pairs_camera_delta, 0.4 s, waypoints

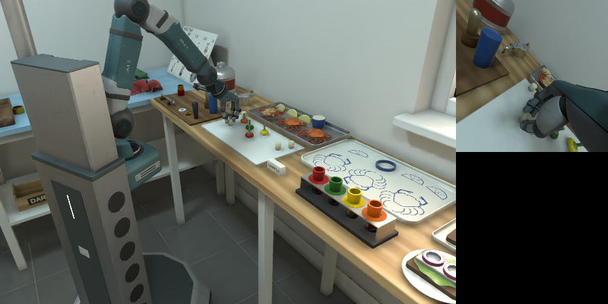R 9 -135 1471, 4 88 47, 76 -33 56, 13, tips 15 30 124, 24 57 126, 7 59 125. Base. Camera 605, -4 -88 -46

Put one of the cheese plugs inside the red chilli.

position x=+8 y=-15 z=-28 rotation rx=+0.1 ry=+0.2 rz=+0.3 grip=-13 thumb thumb_x=+0 thumb_y=+4 thumb_z=-1 index index_x=-1 index_y=-2 index_z=+0 middle middle_x=+0 middle_y=-2 middle_z=-1 | base forward=+0 left=+0 turn_left=+0.0
